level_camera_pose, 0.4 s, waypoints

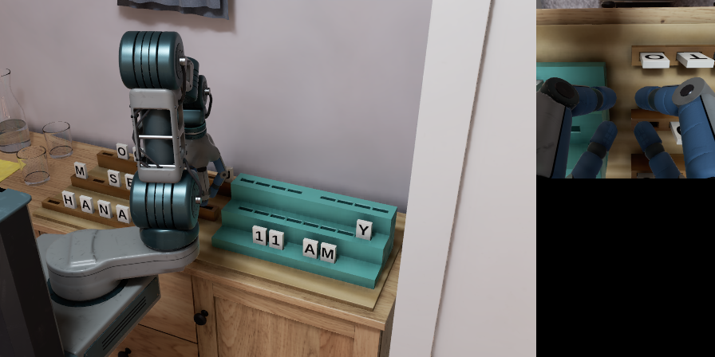R -168 775 1243, 2 100 2, -35 -1 94, 33, tips 0 -26 157, 26 0 157, 0 26 157, -26 0 158. Base. Camera 917, -1 51 86, 100 1 0
R458694561502600502465499594033t500500500i500500500m500500500r500500500 B500500500

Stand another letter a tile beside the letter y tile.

R418697572501600501464500593033
